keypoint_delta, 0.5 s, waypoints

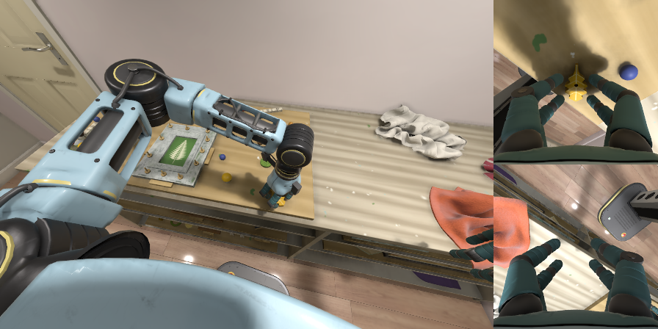R 460 373 50, 0 100 0, -91 0 -42, 42, tips 19 -29 131, 19 29 131, -19 29 131, -19 -29 131. L 96 460 224, 0 100 0, 83 0 55, 35, tips 19 26 131, 19 -25 131, -19 -26 131, -19 26 131. Base. Head 18 53. Camera 1342, 0 80 60, 100 0 0

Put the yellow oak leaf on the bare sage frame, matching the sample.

R500500500505500502496500498t500499500i500500500m500500500r500500500 L499510499488500492515501512t500492500i500508500m500508500r500491500
